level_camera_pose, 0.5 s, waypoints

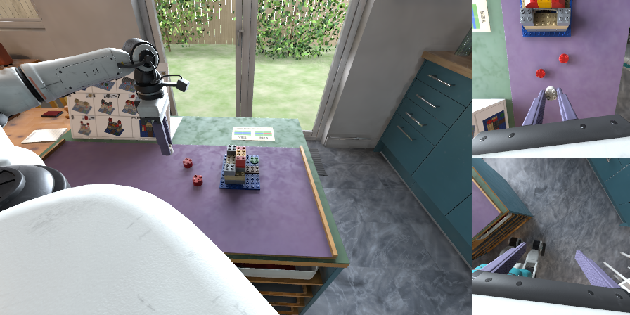R 396 155 -90, 0 100 0, 67 0 -74, 128. L -212 383 491, 0 100 0, 10 0 -100, 30. Base. Head 48 41. Camera 502, 0 66 76, 100 0 0
R599539227500600500567500426128 L447596373500600500510500400030 B500500500 E500500

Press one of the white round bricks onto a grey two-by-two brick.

L490590364500600500495500400001
